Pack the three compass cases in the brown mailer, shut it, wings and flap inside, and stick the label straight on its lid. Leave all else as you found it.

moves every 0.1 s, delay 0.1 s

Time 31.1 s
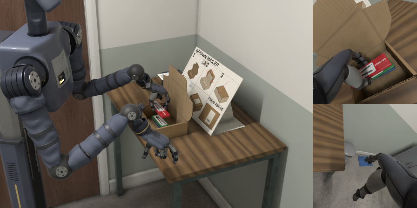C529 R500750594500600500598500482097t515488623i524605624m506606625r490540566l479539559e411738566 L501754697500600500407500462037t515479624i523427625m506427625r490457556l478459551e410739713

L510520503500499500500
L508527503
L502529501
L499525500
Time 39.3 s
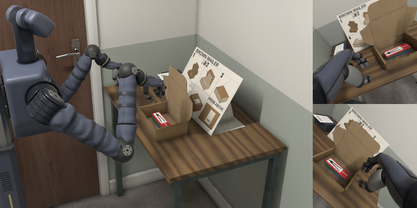C529 R497725671517598512580479556028t515525624i523568625m506568625r490540566l479539560e464742596 L460742732522594473408510461026t515474625i524433625m506433625r490460566l478461560e377762728

R506485547500511500500e522457530 L535482521489501498500
R508482548500511499500e519452532 L538480522488501497500
R511480545501510497500e515451529 L539481521488501497500
R520476536504507493500e513453518 L542485519488500497500
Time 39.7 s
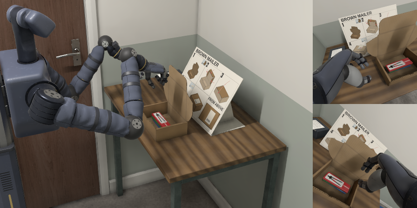C529 R500718691520598509588478543029t515525624i523568625m506568625r490540566l479539560e473724608 L476734740524587457408506461026t515474625i524433625m506433625r490460566l478461560e392755732

R529473527506504490500e509464510 L544489516487500497500
R535479519505502491500 L545494512488500497500
R535488515504500493500 L544498509489500497500
R530496513 L537500507491500498500
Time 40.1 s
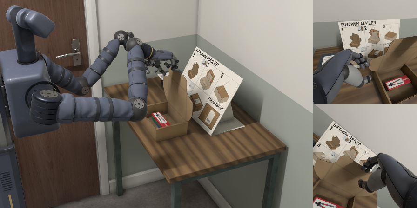C529 R514708703532594513587465536029t515525624i523568625m506568625r490540566l479539560e477709615 L496729746526576441408501462026t515474625i524433625m506433625r490460566l478461560e406744734

R524501510 L526501505494499498500
R513501505 L513501502
R503500501 L504500500
L500500499500500500500
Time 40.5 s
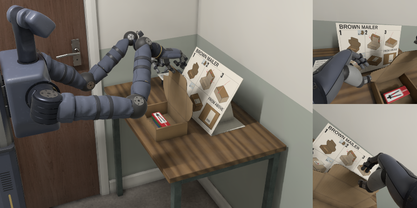C529 R522708706534593514586463536029t515525624i523568625m506568625r490540566l479539560e477706617 L506729747527571435408500461026t515474625i524433625m506433625r490460566l478461560e413738733

hold
hold
hold
R500500500
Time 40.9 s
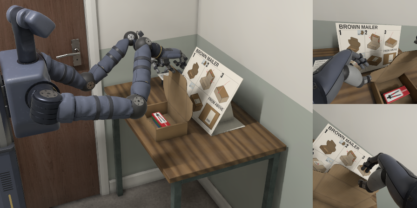C529 R522708706534593514586463536029t515525624i523568625m506568625r490540566l479539560e477707617 L506729747527571435408500462026t515474625i524433625m506433625r490460566l478461560e413738733

R500502500t500505500i500496500m500496500
R499507501
R499512501i500495500m500496500
R499513500t500504500i500495500m500496500
R500512499i500495500m500496500
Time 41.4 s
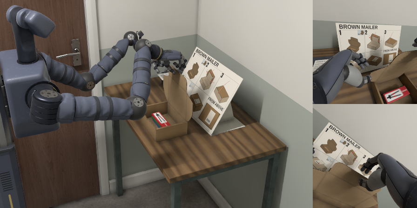C529 R522711707534593514586463536020t515530624i523564625m506564625r490540566l479539560e476709617 L505729747527571435408500461026t515474625i524433625m506433625r490460566l478461560e413738733

R499512499t500503500i500495500m500496500
R499509500t500503500i500495500m500496500
Rt500504500i500495500m500496500
Ri500495500m500496500
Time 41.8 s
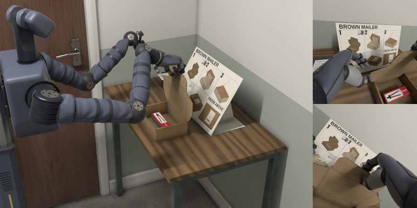C529 R522716706534593514586463536010t515533624i524557626m506559625r490540566l479539560e476712616 L505729747527571435408500461026t515474625i524433625m506433625r490460566l478461560e413738733

Rt500504500i500495500m500496500
Rt499504500m500496500
Rt499499500i500499499m500495500
R498501499501500497500t500504499i499496499m500499500
